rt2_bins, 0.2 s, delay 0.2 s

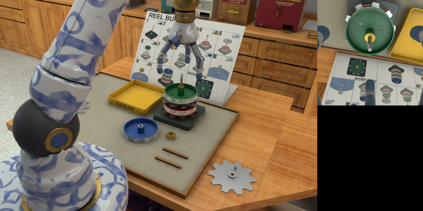R 560 28 191, 0 0 -100, 21 98 0, 123, tips 0 -70 147, 60 35 147, -60 35 147. Base. Camera -165 -411 572, 69 50 -53, 59 -80 1

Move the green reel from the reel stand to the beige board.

0 128 128 115 128 128 128 33 128 128 128 128 128 128 128 128 128 128 128 128
